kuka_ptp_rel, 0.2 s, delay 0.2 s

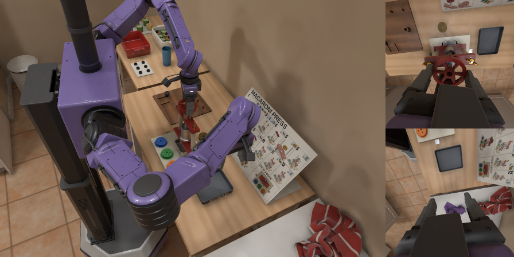R joints 141 66 47 116 -37 -106 -27, 439 -301 1108, -1 0 -100, 98 21 -1, 70. L joints 129 21 65 116 -37 -80 100, 374 15 1075, 0 0 -100, -7 -100 0, 79. Torso joints 814. Base. Camera 159 -769 1825, 20 64 -74, 97 -24 5

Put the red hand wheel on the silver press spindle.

L: PTP_REL {A1 -0.27, A2 -0.08, A3 -0.24, A4 -0.05, A5 -0.43, A6 0.31, A7 -0.11}
L: GRIP(68.9)
